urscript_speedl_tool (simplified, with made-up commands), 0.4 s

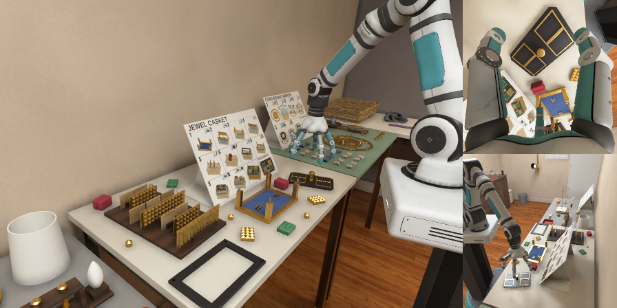R 330 380 1080, 0 100 0, -44 0 -90, 158, tips 0 -89 147, 85 -28 147, 53 72 147, -53 72 147, -85 -28 147. Base. Camera 518, 2 35 94, 100 -5 0

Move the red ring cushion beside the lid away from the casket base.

speedl(in_tool([-0.056, 0.062, 0.030, 0.00, 0.00, 1.21]), a=5)
rq_move(37)
set_thumb([0.000, 0.031, 0.000])
set_index([-0.031, 0.010, 0.001])
set_middle([-0.021, -0.029, 0.001])
set_ring([0.021, -0.029, 0.001])
set_little([0.032, 0.010, 0.001])
set_base([0.000, 0.000, 0.000])
